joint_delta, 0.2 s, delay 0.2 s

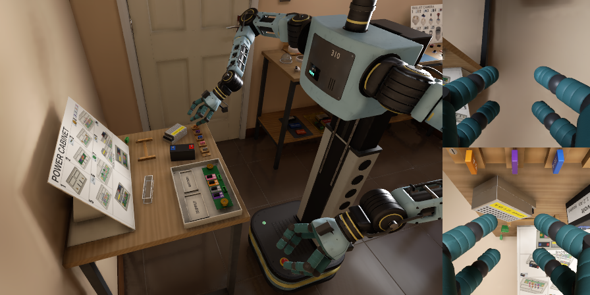R joints 76 77 -116 127 2 -48 4, 473 -292 96, 75 0 -67, 0 100 0, 31, tips 19 -24 131, 19 24 131, -19 24 131, -19 -24 131. L joints 102 117 -128 127 57 -23 -76, 421 410 152, 76 -13 -64, 17 99 0, 30, tips 19 23 131, 19 -23 131, -19 -24 131, -19 23 131. Torso joints 767. Base. Camera 678 656 733, -25 -73 -64, -95 31 2

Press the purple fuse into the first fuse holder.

R500499500499501500500501t500500500i500501500m500500500r500499500 L499498501499503500499499t500500500i500500500m500500500r500500500 B500500500
